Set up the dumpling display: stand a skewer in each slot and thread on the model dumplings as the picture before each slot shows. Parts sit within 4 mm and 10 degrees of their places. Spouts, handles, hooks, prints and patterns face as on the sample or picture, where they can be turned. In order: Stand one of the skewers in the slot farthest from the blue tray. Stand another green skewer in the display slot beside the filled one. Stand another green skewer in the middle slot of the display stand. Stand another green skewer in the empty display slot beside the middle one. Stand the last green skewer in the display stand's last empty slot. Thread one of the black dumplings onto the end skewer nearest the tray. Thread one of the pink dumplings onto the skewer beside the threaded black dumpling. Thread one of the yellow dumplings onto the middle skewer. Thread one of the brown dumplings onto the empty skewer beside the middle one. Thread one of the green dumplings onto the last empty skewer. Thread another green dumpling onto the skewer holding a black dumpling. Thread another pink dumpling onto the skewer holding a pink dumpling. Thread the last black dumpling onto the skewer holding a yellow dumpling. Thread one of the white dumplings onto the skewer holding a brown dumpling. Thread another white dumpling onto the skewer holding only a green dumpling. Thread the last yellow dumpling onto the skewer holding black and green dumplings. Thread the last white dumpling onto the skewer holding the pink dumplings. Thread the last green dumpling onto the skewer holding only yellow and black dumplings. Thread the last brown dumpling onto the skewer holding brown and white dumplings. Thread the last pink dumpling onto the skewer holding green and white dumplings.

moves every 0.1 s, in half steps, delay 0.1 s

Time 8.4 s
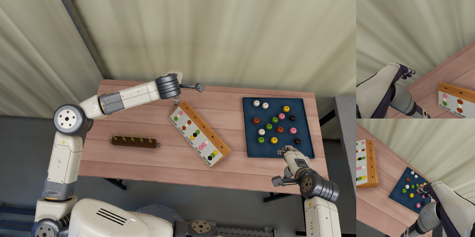C566 R592719302500600500508500600096t515488623i521606624m504606625r487607622l472604602e567649203 L496712379500600500492500400096t515512623i521394624m504394625r487393622l472396602e414674330

hold
B500502500
B500509501
B500518502
B500528503
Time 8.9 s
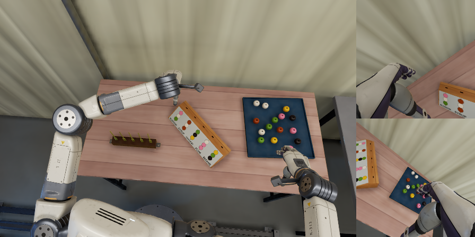C566 R589720302500600500508500600096t515488623i521606624m504606625r487607622l472604602e564649203 L493712380500600500492500400096t515512623i521394624m504394625r487393622l472396602e410674330

B500536504
B500544505
B501551505
B501557506
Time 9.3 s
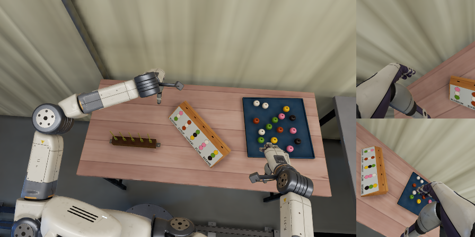C566 R570720305500600500507500600096t515488623i521606624m504606625r487607622l472604602e547649206 L472712382500600500493500400096t515512623i521394624m504394625r487393622l472396602e391674331

B501563507
B501566507
B502570507
B502571508
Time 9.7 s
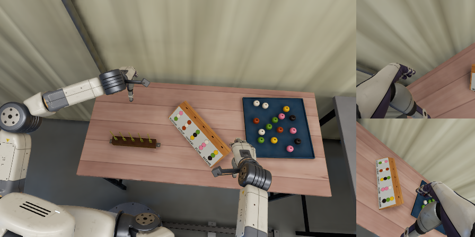C566 R541719310500600500505500600096t515488623i521606624m504606625r487607622l472604602e519649211 L441712385500600500495500400096t515512623i521394624m504394625r487393622l472396602e362674332

B502572508
B503571508
B504570507
B504567507
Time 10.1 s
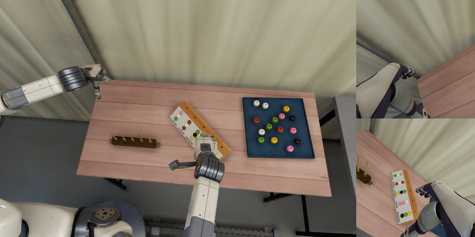C566 R509719316500600500502500600096t515488623i521606624m504606625r487607622l472604602e490649216 L408712388500600500498500400096t515512623i521394624m504394625r487393622l472396602e329674333

B504562507
B503557506
B503550505
B504544505
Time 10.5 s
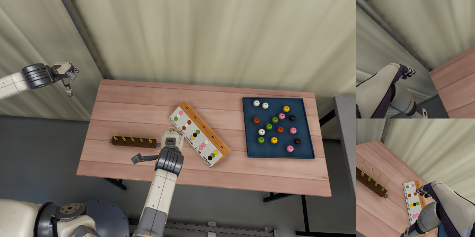C566 R482719320500600500501500600096t515488623i521606624m504606625r487607622l472604602e466649220 L380712391500600500499500400096t515512623i521394624m504394625r487393622l472396602e303674335

B503536504
B502528503
B501519502
B501510501
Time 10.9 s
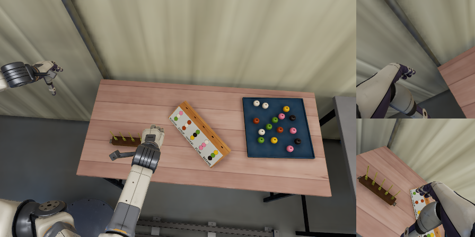C566 R469719323500600500500500600096t515488623i521606624m504606625r487607622l472604602e453649222 L366712392500600500500500400096t515512623i521394624m504394625r487393622l472396602e289674335

hold
hold
hold
hold
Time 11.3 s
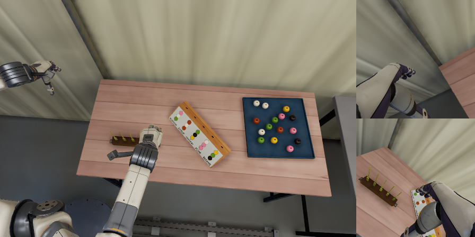C566 R469720323500600500500500600096t515488623i521606624m504606625r487607622l472604602e453649222 L366712392500600500500500400096t515512623i521394624m504394625r487393622l472396602e289674335

hold
hold
hold
hold
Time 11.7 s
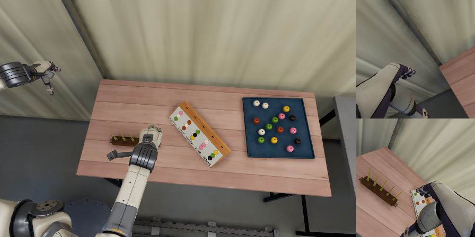C566 R469719323500600500500500600096t515488623i521606624m504606625r487607622l472604602e453649222 L366712392500600500501500400096t515512623i521394624m504394625r487393622l472396602e289674335

hold
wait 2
Ri499500500m500491500r500498500
Ri497500500m500470494r500475500l501490505
Ri495500500m501447474r501445484l504460505
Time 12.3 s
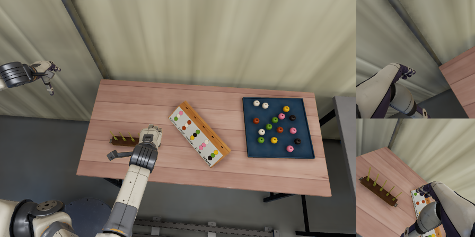C566 R469719323500600500500500600096t515488623i521606624m504601625r487605622l472604602e453649222 L366712392500600500501500400096t515512623i521394624m504394625r487393622l472396602e289674335

Ri495500500m502448453r502440459l507438484
Rm502468456r503460446l506447458
Rr501486460l503474456
Rm501499492r501498482
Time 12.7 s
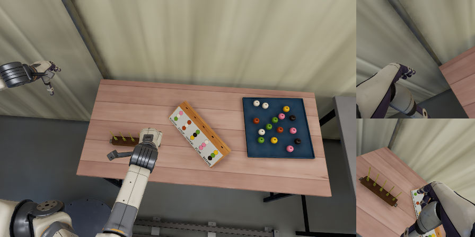C566 R469719323500600500500500600072t515488623i515605624m506544579r490540576l479539579e453649222 L366712392500600500501500400096t515512623i521394624m504394625r487393622l472396602e289674335

Rm500500498r500500495l500500492
Rl501500498
Rl501500498
R498500502502500502500
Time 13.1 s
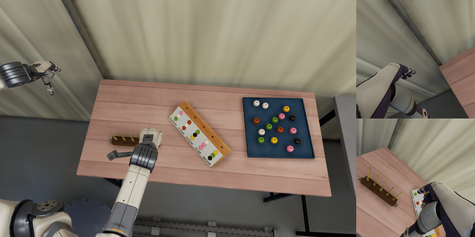C566 R469719323500600500500500600072t515488623i515605624m506544575r490540566l479539563e453649222 L366712392500600500501500400096t515512623i521394624m504394625r487393622l472396602e289674335

R498498502506498504500l500500498e502504496
R496496504508496505500l500500498
R496496504512496507500e503510490
R493494508515496509500e503514488
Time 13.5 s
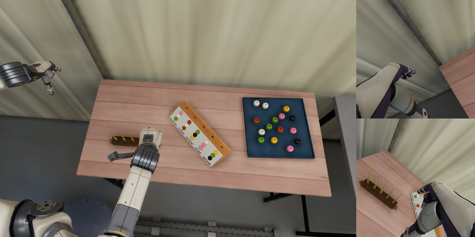C566 R468719324496600505497495600072t515488623i515605624m506544575r490540566l479539560e453651221 L366712392500600500500500400096t515512623i521394624m504394625r487393622l472396602e289674335

R495490510517496511500e505518484
R495488510521498511500e505520482
R499486512525498514500e507524480
R503484512527500512500e509526481
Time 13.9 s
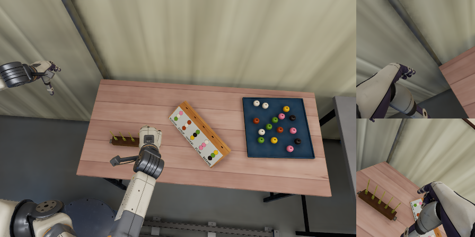C566 R466716326488597520496479598072t515488623i515605624m506544575r490540566l479539560e454655217 L366712392500600500500500400096t515512623i521394624m504394625r487393622l472396602e289674335

R507480515531502512500e509530479
R513478515533504512500e510534477
R521480515535508510500e511538479
R529480514536512508500e511540479
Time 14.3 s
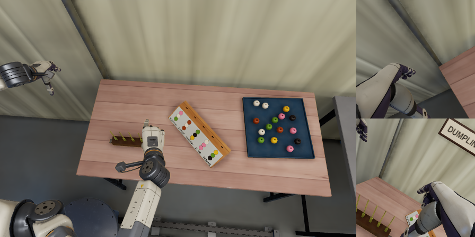C566 R469712331481588543502457590072t515488623i515605624m506544575r490540566l479539560e456661213 L366712392500600500501500400096t515512623i521394624m504394625r487393622l472396602e289674335

R535484510534516508500e509542479
R542488507531520510500e509544479
R548496503527522510500e511546481
R552504501522524507500e511548481
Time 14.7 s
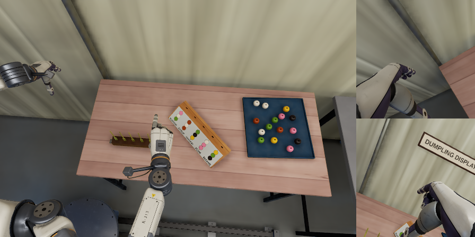C566 R477708333483575564517438577072t515488623i515605624m506544575r490540566l479539560e458670208 L366712392500600500501500400096t515512623i521394624m504394625r487393622l472396602e289674335

R554516498517528509500e511550485
R552526496513528511500e509548485
R549538493507526513500e511552489
R543548493501524512500e511552493
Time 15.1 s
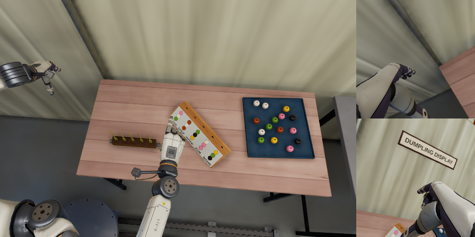C566 R489713332491567573536434566072t515488623i515605624m506544575r490540566l479539560e461681206 L366712392500600500501500400096t515512623i521394624m504394625r487393622l472396602e289674335

R532556494495522514500e510548497
R524568500489518515500e514552501
R511576515479512517500e523560516
R496576534471502516500e532560532
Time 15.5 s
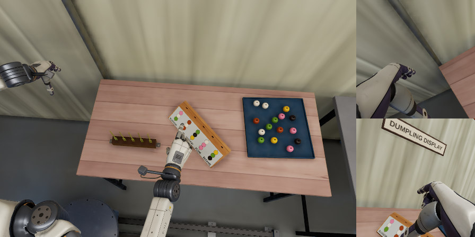C566 R494727333492572569551443565072t515488623i515605624m506544575r490540566l479539560e464692206 L366712392500600500500500400096t515512623i521394624m504394625r487393622l472396602e289674335

R479560545465494512500e537548551
R467542548463486508500e536540557
R463526542464482504500e532536554
R458518533466480504500e528526556
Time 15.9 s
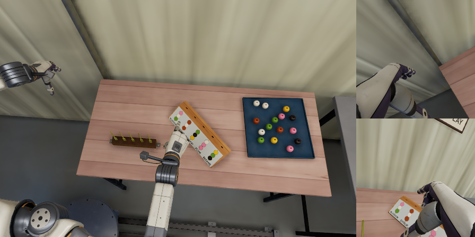C566 R488738341482586548548465581072t515488623i515605624m506544575r490540566l479539560e471701217 L366712392500600500501500400096t515512623i521394624m504394625r487393622l472396602e289674335

R456512527470480504500e524518554
R454506521472478502500e521514551
R455500515476476500500e517512545
R457496511478476501500e515508545
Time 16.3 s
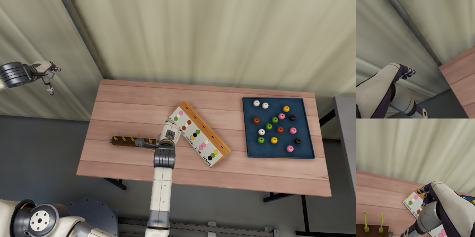C566 R478740345474593526534484593072t515488623i515605624m506544575r490540566l479539560e476704228 L366712392500600500501500400096t515512623i521394624m504394625r487393622l472396602e289674335

R461494507480478501500e513506543
R468492504484480501500e510506537
R472492502486484501500e508502531
R478492501490486499500e505502520
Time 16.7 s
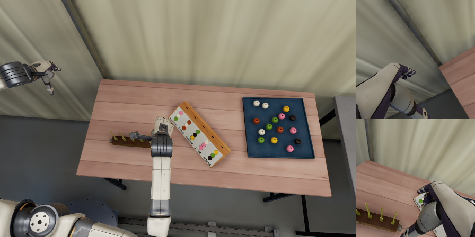C566 R471738346471595510521496598072t515488623i515605624m506544575r490540566l479539560e478705235 L366712392500600500501500400096t515512623i521394624m504394625r487393622l472396602e289674335

R484494499492490499500
R490496499496494500500
hold
R498500500498498500500
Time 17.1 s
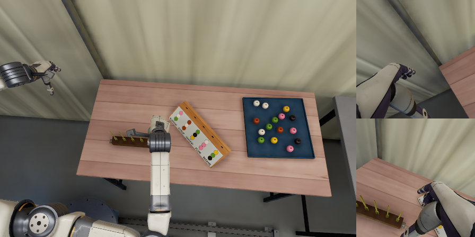C566 R468738345471596505515500599072t515488623i515605624m506544575r490540566l479539560e479705237 L366712392500600500500500400096t515512623i521394624m504394625r487393622l472396602e289674335

R500500500
hold
hold
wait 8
R498514500t500503501i500494501
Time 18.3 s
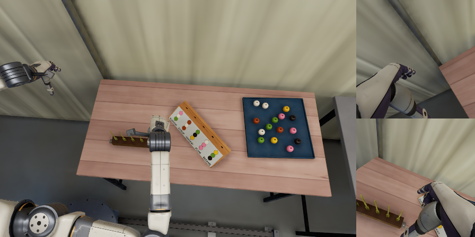C566 R468738345471596504515500599072t515488623i515605624m506544575r490540566l479539560e479705238 L366712392500600500501500400096t515512623i521394624m504394625r487393622l472396602e289674335

R496532502t500512502i500483502
R494556502t500511501i500483501
R494574502502500500500t500513500i500486500
R492590501t500509500i500489500
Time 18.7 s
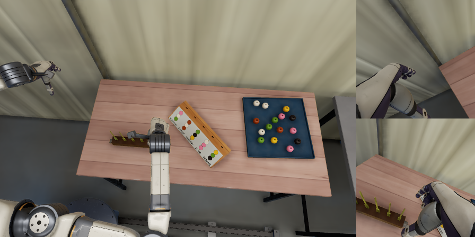C566 R467748346471596504515500599051t515500625i515587625m506544575r490540566l479539560e478705237 L366712392500600500501500400096t515512623i521394624m504394625r487393622l472396602e289674335

R490590501t500511500i500487500e500504502
R488580501t500513500i500488500
R490564501t500511500i500488500
R490550499t500510500i500488500
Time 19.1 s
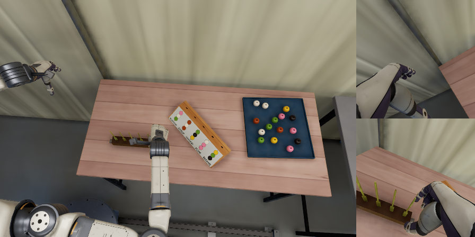C566 R465765346471596505515500599030t515514625i515573625m506544574r490540566l479539560e479705238 L366712392500600500501500400096t515512623i521394624m504394625r487393622l472396602e289674335

R490542499t500509500i500489500
R488536499t500510500i500495500
R490528501t500511500i500496500
R494516502t500502499i500496499
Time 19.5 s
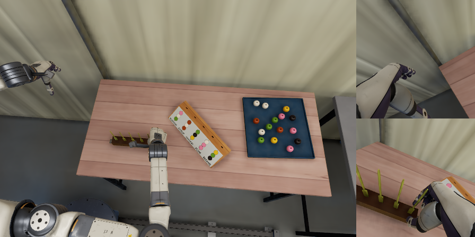C566 R463772346471596505515500599014t515525625i515564626m506544574r490540566l479539560e479704240 L366712392500600500501500400096t515512623i521394624m504394625r487393622l472396602e289674335

R498506500t501513496i502483495m500500498r500500498l500501498
Rt500504499i500496499m500500499r500501500l500500499
Rt501516496i502488496m500500498r500500498l500501498
Rt501515496i502490496m500500497r500500497l501500497
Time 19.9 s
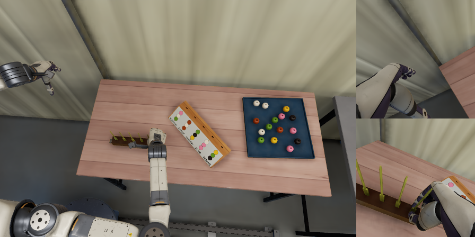C566 R462773346471596505515500599000t516534623i517554623m506544573r490541565l478539559e479704241 L366712392500600500500500400096t515512623i521394624m504394625r487393622l472396602e289674335

Rt500506499i500496499r500500497
R500498500500500502500t499495502i499504502m500500497r500500497l501501497
Rm500500497r500500497l501501498
R500498500t500498501i500500501m500500497l500500498
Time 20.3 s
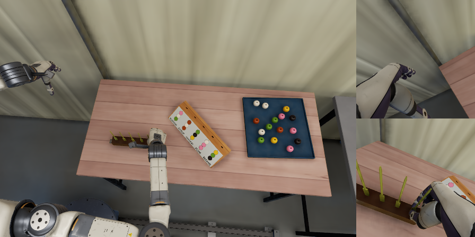C566 R462773346470595505515500599000t515535623i516555624m506544569r490540561l479540555e479704241 L366712392500600500501500400096t515512623i521394624m504394625r487393622l472396602e289674335

R500484500t500501500m500500497r500501498l500501498
R500468500t500503500l500500499
R500456500500504500500t500503501i500498501m500500507r500500506l500499506
R504452502500508500500
